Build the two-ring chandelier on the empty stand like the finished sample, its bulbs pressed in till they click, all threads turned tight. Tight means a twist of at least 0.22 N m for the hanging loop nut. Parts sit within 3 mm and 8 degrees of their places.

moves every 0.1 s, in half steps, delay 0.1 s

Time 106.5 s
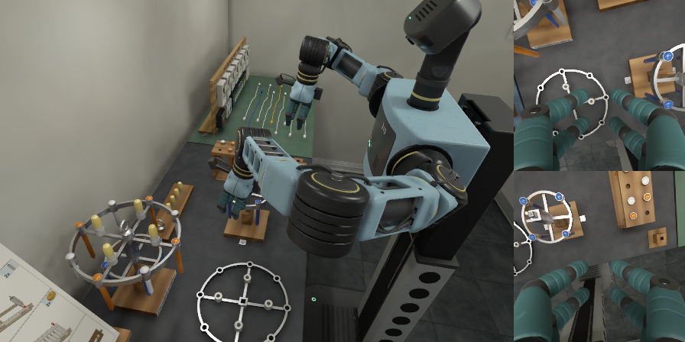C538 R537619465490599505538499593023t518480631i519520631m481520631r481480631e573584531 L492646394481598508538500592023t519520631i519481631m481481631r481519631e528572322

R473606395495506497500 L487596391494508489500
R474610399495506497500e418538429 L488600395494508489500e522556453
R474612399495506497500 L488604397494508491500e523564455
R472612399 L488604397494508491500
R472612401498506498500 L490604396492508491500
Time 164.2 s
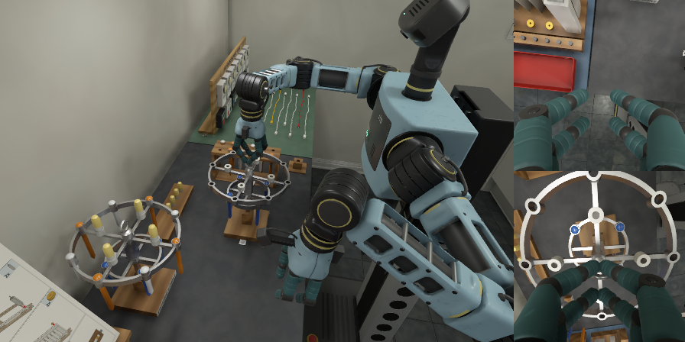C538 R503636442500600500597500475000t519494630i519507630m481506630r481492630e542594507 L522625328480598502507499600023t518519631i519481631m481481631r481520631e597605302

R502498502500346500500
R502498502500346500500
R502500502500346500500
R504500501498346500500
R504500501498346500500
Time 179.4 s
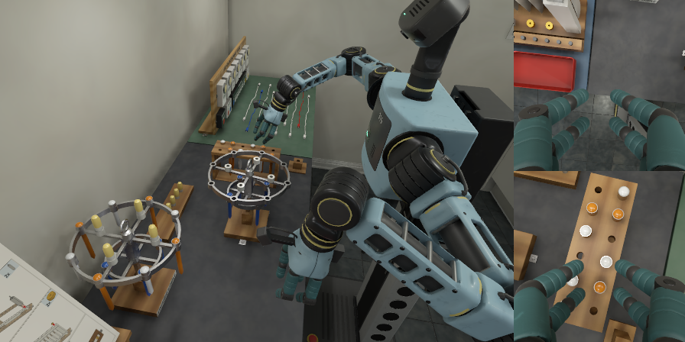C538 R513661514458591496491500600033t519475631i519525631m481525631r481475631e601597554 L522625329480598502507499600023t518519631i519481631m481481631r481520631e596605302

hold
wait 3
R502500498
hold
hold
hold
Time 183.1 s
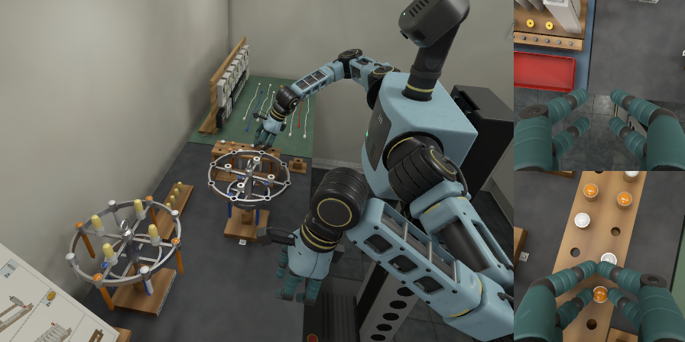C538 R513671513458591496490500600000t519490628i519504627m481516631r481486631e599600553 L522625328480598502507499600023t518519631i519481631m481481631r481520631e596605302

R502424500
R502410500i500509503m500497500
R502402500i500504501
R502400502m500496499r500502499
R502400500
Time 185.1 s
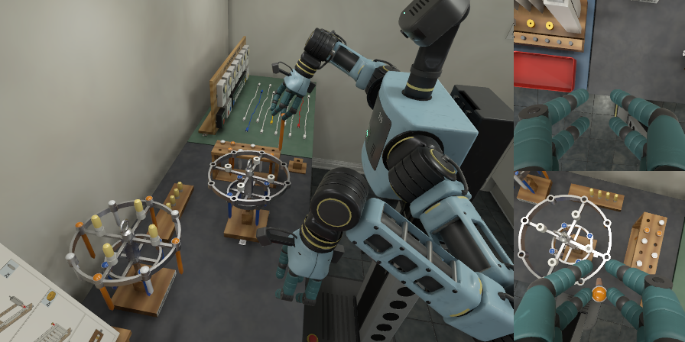C538 R525610465458591497491499600012t519485631i519514631m481516631r481484631e568581540 L522625328481598502507499600023t518519631i519481631m481481631r481520631e597605302

R541502353m500493498
R540502361
R534500384r500507498
R526500414
R518500450r500508498
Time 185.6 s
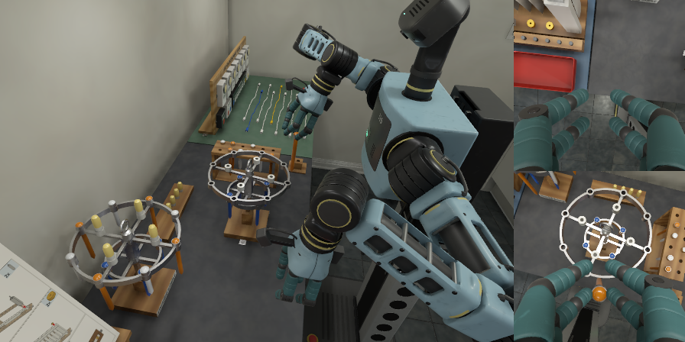C538 R532610438458591497491499600012t519485631i519514631m481516631r481484631e550572517 L522625328481598502507499600023t518519631i519481631m481481631r481520631e597605302

R510500476m500492497
R505500493
hold
hold
Rr500509497
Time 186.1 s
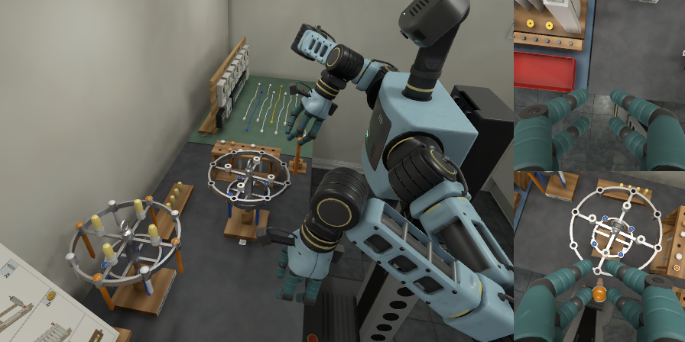C538 R533610433458591496491500600012t519485631i519514631m481515631r481484632e547570510 L522625328480598502507499600023t518519631i519481631m481481631r481520631e597605302

Rm500492497
hold
R500500502
R494502499m500491497
R483504497498500500500
R477504494r500510497
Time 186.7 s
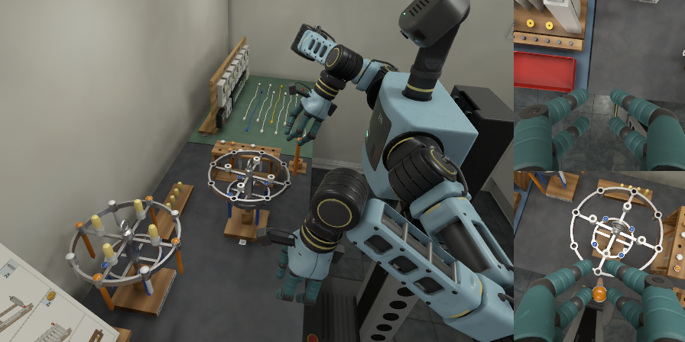C538 R533611433458591496491500600012t519485631i519514631m481515631r481484632e547570510 L522625328480598502507499600023t518519631i519481631m481481631r481520631e597605302

R475506494
R483514495498500500500r500510496
R491522497
R498532500
R502540502m500490497r500510496
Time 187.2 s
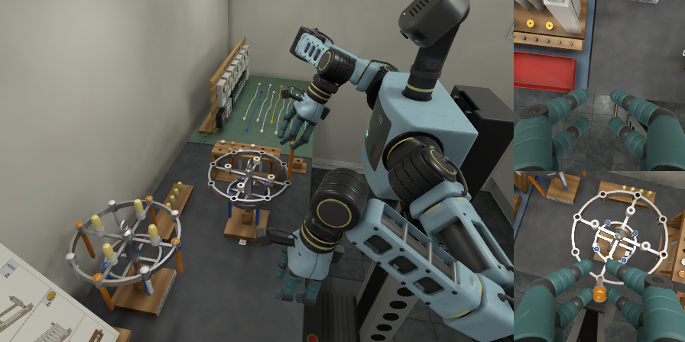C538 R529613431458591495490501600012t519485631i519514631m481516631r481485631e546572510 L522625328480598502507499600023t518519631i519481631m481481631r481520631e597605302

R503558504m500490496
R502576502
R502592502
R504600501m500489496
R504604501
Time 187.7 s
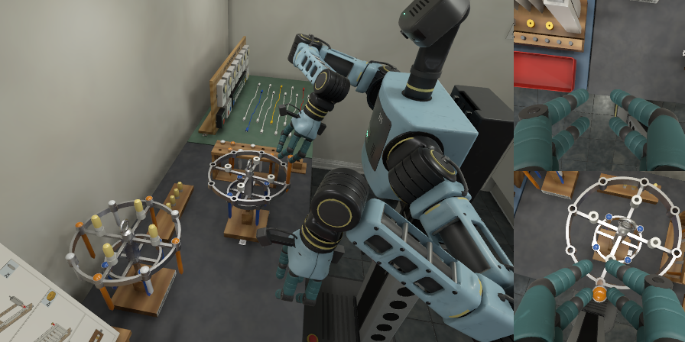C538 R528627431458591495491501600012t519485631i519514631m481515631r481485631e545577510 L522625328480598502507499600023t518519631i519481631m481481631r481520631e597605302

R504600501
R505586503
R505568503
R505542503r500511496
hold
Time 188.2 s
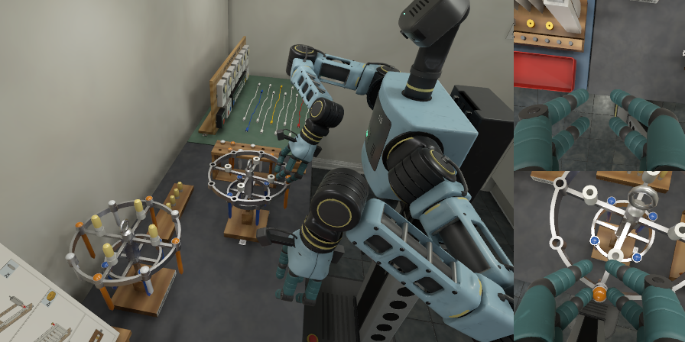C538 R529644432458591495491501600012t519485631i519514631m481515631r481485631e543586510 L522625328480598502507499600023t518519631i519481631m481481631r481520631e597605302

Rm500488496
R502502502
hold
hold
hold
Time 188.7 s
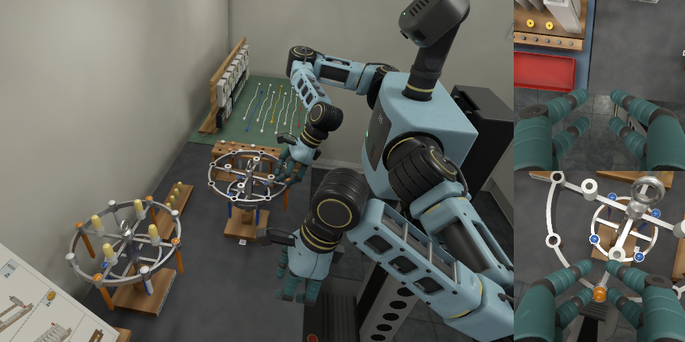C538 R529646432458591495490501600012t519485631i519514631m481515631r481485631e543587510 L522625328480598502507499600023t518519631i519481631m481481631r481520631e597605302

hold
R503498504r500511495
Rm500487495
hold
hold
Rr500512496
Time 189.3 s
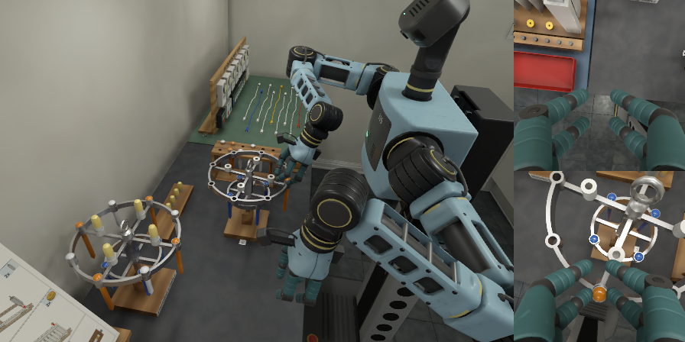C538 R529646432458591495490501600012t519485631i519514631m481515631r481485631e543587510 L522625328480598502507499600023t518519631i519481631m481481631r481520631e597605302

hold
hold
Rt500490500i500510500m500498497r500501497
Rm500500497r500500497
Rm500501497r500498497
Ri500504500m500502499r500498499
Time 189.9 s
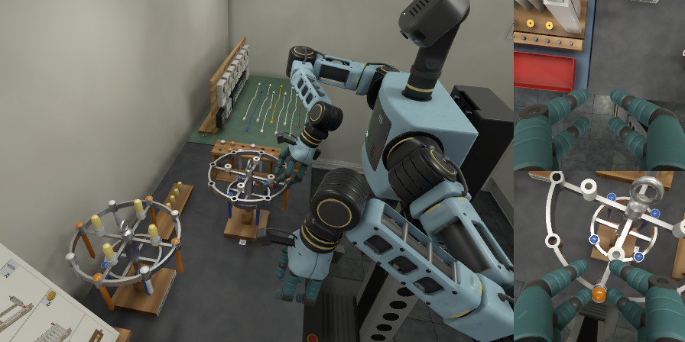C538 R529646432458591495490501600026t519478632i519520631m481516630r481483630e543587510 L522625328480598502507499600023t518519631i519481631m481481631r481520631e597605302

Rm500504500r500496500
Rm500506501r500495501
R503486504m500506502r500494502
R501462504m500505502
R488450524500506500500
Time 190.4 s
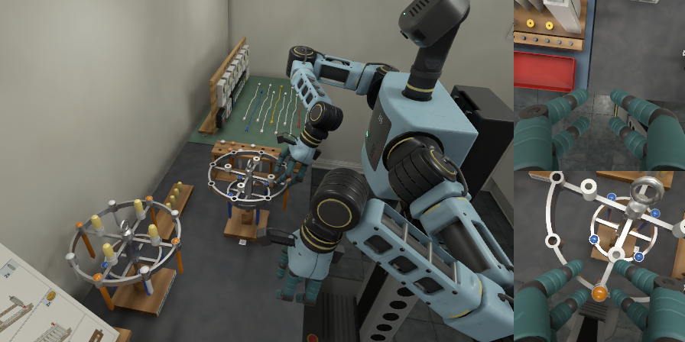C538 R529645432458591495490501600032t519475631i519524631m481521630r481478630e543587510 L522625328480598502507499600023t518519631i519481631m481481631r481520631e597605302

R467456557500516500500
R447472591500526500500
R433486615500532500500
R427494627500536500500e551500580
R425498629500538500500e554496576
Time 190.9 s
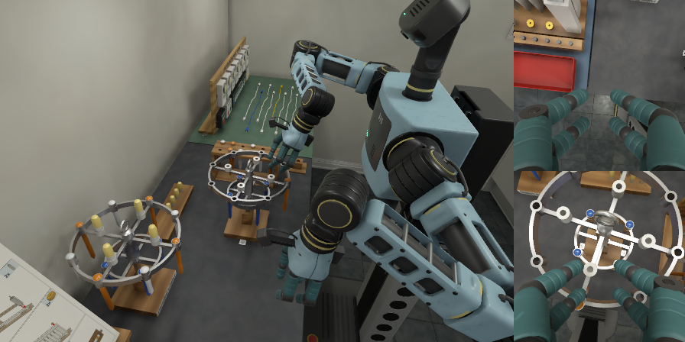C538 R522638443458591499501501600032t519475631i519524631m481524631r481476631e548584520 L522625328480598502507499600023t518519631i519481631m481481631r481520631e597605302

R425498629502538502500e550500564
R425498629502538502500e549506558
R426500631502536502500e545508549
R424506631502536502500
R425518629502536502500
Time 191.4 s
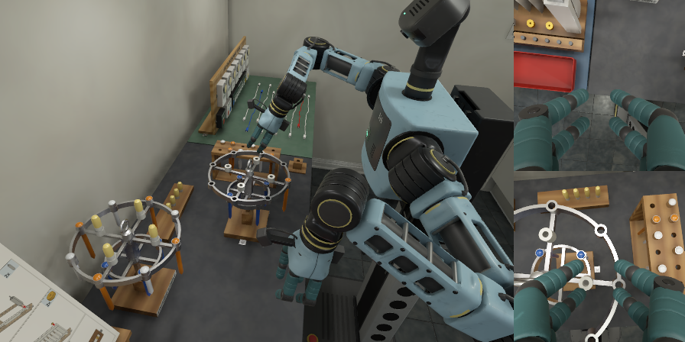C538 R506638468459591510526501597032t519475631i519524631m481524631r481476631e558585533 L522625328480598502507499600023t518519631i519481631m481481631r481520631e597605302

R427530627502536500500
R430548620502536500500
R433564615502534500500
R436578609500532502500
R439586604500530502500
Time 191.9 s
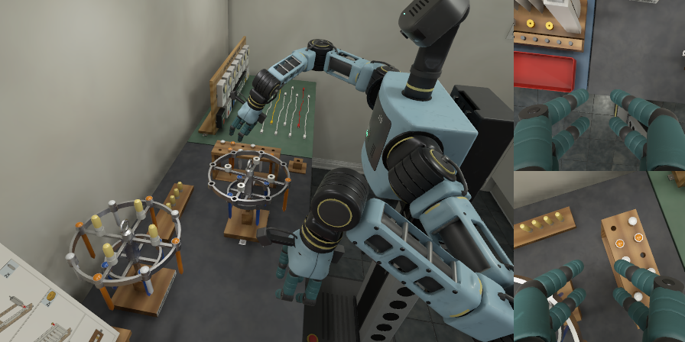C538 R492645492464591520548500588032t519475631i519524631m481524631r481476631e563589538 L522625328480598502507499600023t518519631i519481631m481481631r481520631e597605302

R447582593500528502500
R456570575502522502500
R471552552502516502500
R485530529
hold
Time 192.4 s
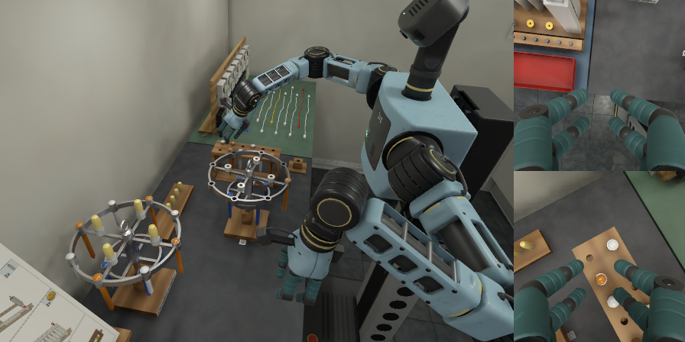C538 R481660509468591526563500578032t519475631i519524631m481524631r481476631e562595537 L522625328480598502507499600023t518519631i519481631m481481631r481520631e597605302

hold
hold
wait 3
R502500500
R502500498
hold
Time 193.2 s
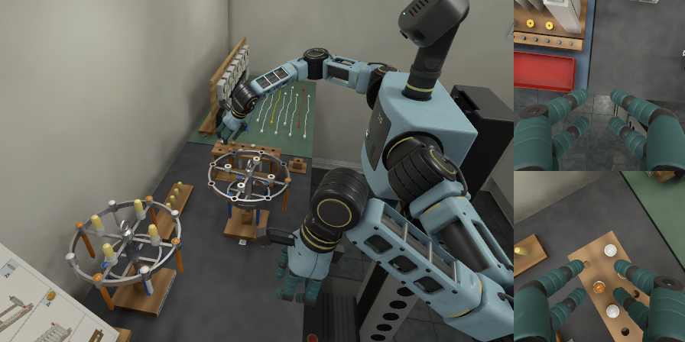C538 R480661510468591527564500577032t519475631i519524631m481524631r481476631e561596537 L522625328480598502507499600023t518519631i519481631m481481631r481520631e597605302

hold
hold
hold
R502514502
R502530502
R502540502
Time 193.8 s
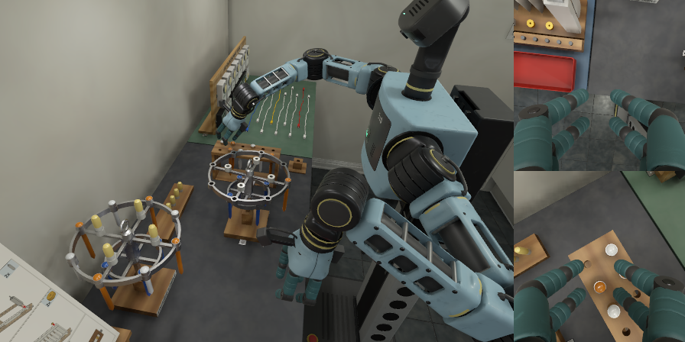C538 R480662510468591527564500577032t519475631i519524631m481524631r481476631e561596536 L522625328480598502507499600023t518519631i519481631m481481631r481520631e597605302

R502542502
R502538502
R502536502
R502524502
Re497502496
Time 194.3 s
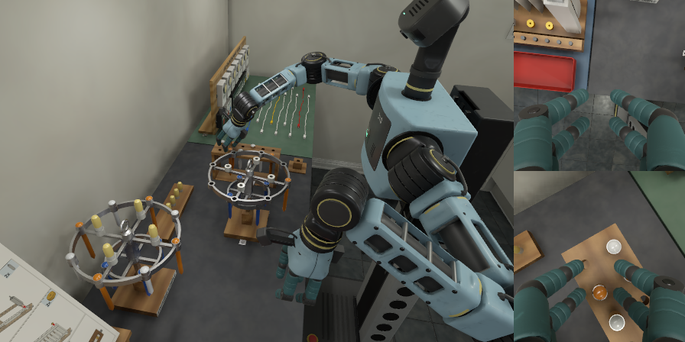C538 R480670510468591527564500577032t519475631i519524631m481524631r481476631e560599535 L522625328480598502507499600023t518519631i519481631m481481631r481520631e597605302

hold
Rt500506500i500495500m500495500r500505501
Rr500510501
Rt500506500i500495500m500495500r500505500
Rt500506500i500495500m500495500r500499499
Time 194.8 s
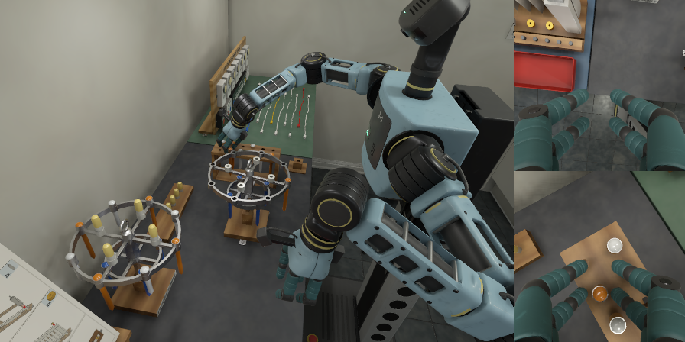C538 R480671510468591527564500577023t519480631i519520631m481520631r481478632e560599535 L522625328480598502507499600023t518519631i519481631m481481631r481520631e597604302

Ri500495500m500495500
Rt500502499i500498499m500498499r500505498
Rt500503498i500494498m500495498r500511498
Rt500506498i500492497m500492497r500515497
Rt500506498i500491497m500491497r500512497
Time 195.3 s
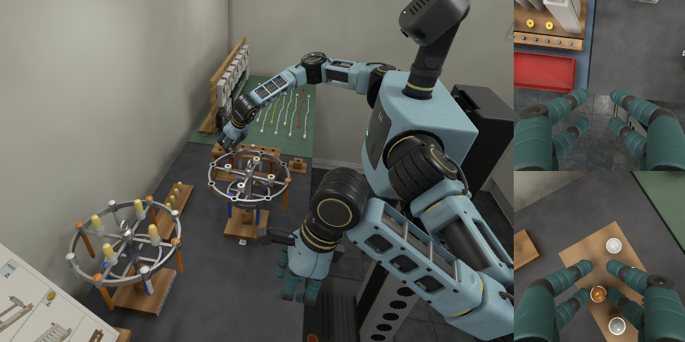C538 R480671510468591527564500577011t519486630i519514630m481516630r481483630e560599535 L522625328480598502507499600023t518519631i519481631m481481631r481520631e597604302

Ri500493498m500490497r500511497
Rt500503499i500495498m500489496r500512496
Rt500494502i500507503m500499501r500501501
R502494500m500498501
R502476500t500495502
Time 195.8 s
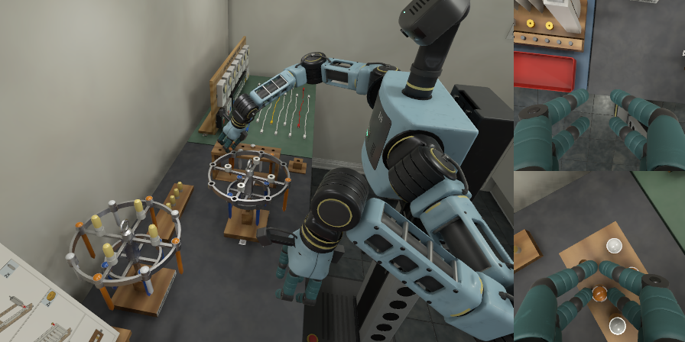C538 R480671510468591527564500577004t519489630i519509629m481517631r481484631e560599535 L522625328480598502507499600023t518519631i519481631m481481631r481520631e597604302

R502454500r500502500
R502430502m500496500r500503500
R502416502m500496499r500504499
R502408502
R502404502r500505498
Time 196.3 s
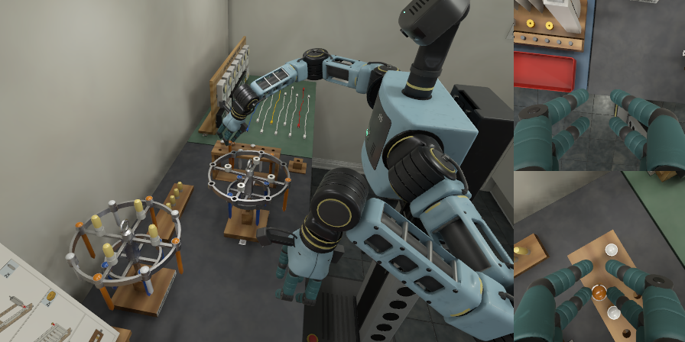C538 R480661510468591527564500577012t519486631i519514631m481516632r481483632e561596536 L522625328480598502507499600023t518519631i519481631m481481631r481520631e597604302

R502404500500502500500m500496498
R502404500m500495498r500505498
R502402498r500505498e504456499
R501400494500500500500e499460496
R498394476500496500500r500506498e492458487
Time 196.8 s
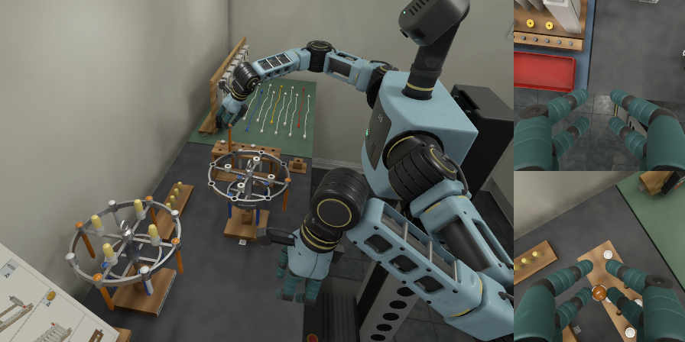C538 R480642510467591527564500577012t519486631i519514631m481516632r481484632e562589537 L522625328481598502507499600023t518519631i519481631m481481631r481520631e597604302

R496390452500494500500m500494498e479454473
R492390430500490500500
R491392412500488500500
R488402399500486500500m500493497r500507498
R488416386500486500500
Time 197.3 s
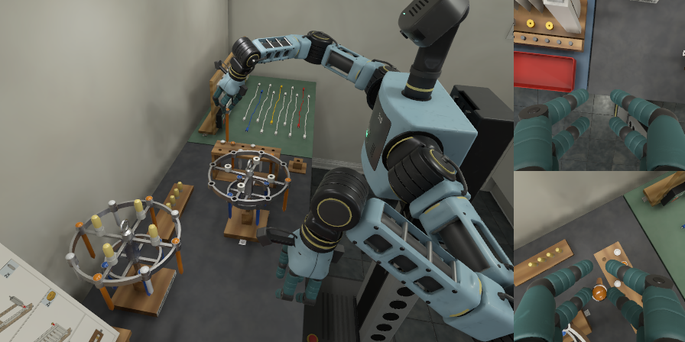C538 R479621499466591525560500580012t519486631i519514631m481516632r481484632e559580533 L522625328480598502507499600023t518519631i519481631m481481631r481520631e597605302

R484436375500484500500
R483456367500484500500r500508497
R484476361500484500500
R483488359500484500500m500493497
R484496361498482502500r500508497
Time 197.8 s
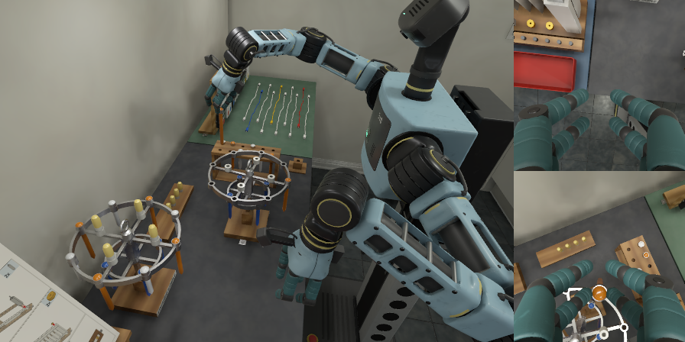C538 R475611474464591522552500586012t519486631i519514631m481516631r481484631e549574517 L522625328480598502507499600023t518519631i519481631m481481631r481520631e597605302

R485498367498484502500m500492497
R488500388498486502500r500508497
R491500414498488500500
R495498448m500491498r500509497
hold
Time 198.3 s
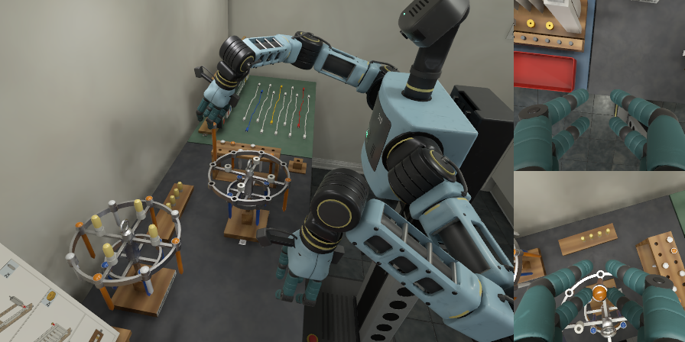C538 R472611451462591518543500590012t519486631i519514631m481516631r481485631e543573499 L522625328480598502507499600023t518519631i519481631m481481631r481520631e597605302

hold
R504500499500500502500m500490497
R504500501
hold
Rr500510497
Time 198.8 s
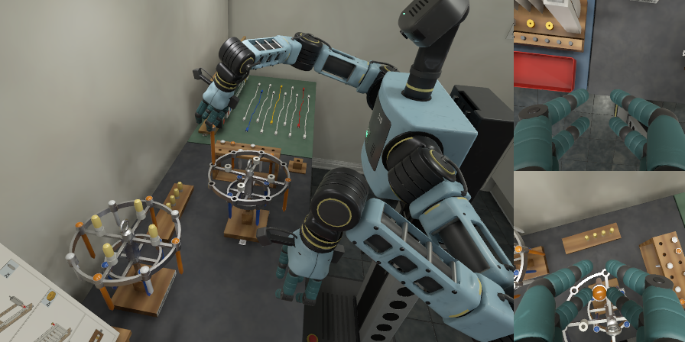C538 R472611448461591518542500591012t519486631i519514631m481516632r481485631e542573496 L522625328480598502507499600023t518519631i519481631m481481631r481520631e597605302

R503498504m500490496
R500500512
R496502523502500500500m500489496
R495504529
R493506532504500499500r500511496
